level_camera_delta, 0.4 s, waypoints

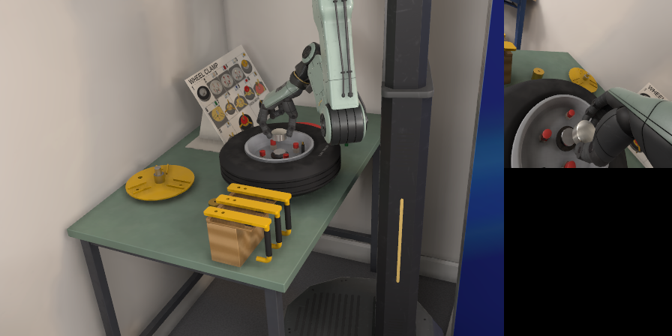R 24 746 1612, 0 100 1, -98 0 18, 40, tips 20 25 149, 31 85 150, 8 84 150, -13 51 67. Base. Camera 1647, -4 47 88, 100 8 0

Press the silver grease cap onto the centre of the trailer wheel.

R497520486499496500485t501519496i499491498m500491497r500499501 B500500500
